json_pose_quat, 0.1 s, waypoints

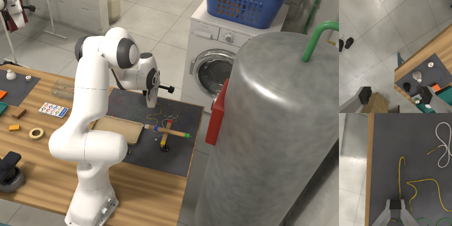R 661 -389 25, 5 -20 -98, -98 -21 0, 0. L 722 419 227, 6 -2 -100, -62 -79 -2, 80. Camera -525 -776 1218, 68 17 -72, 32 -95 7
{"right": {"position": [0.661, -0.389, 0.025], "rotation": [0.065, 0.774, -0.625, 0.083], "gripper": 0.000}, "left": {"position": [0.722, 0.419, 0.227], "rotation": [0.001, 0.945, -0.326, 0.031], "gripper": 0.080}}

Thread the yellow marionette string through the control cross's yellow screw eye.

{"right": {"position": [0.657, -0.372, 0.018], "rotation": [0.064, 0.774, -0.625, 0.083]}, "left": {"rotation": [0.001, 0.943, -0.333, 0.031]}}
